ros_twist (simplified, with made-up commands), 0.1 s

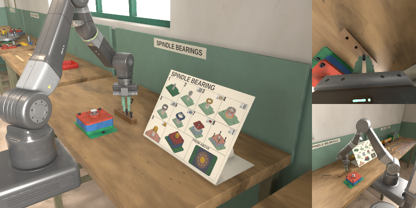R 521 196 60, 0 0 -100, 82 -58 0, 10. Base. Camera -71 -929 576, 52 77 -37, 83 -56 -2

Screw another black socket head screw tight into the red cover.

twist: {linear: {x: -0.002, y: 0.006, z: 0.074}, angular: {x: 0.00, y: 0.00, z: 0.00}}
gripper: {position: 0.000}
cmd_vel: {linear: {x: 0.000, y: 0.000}, angular: {z: 0.00}}
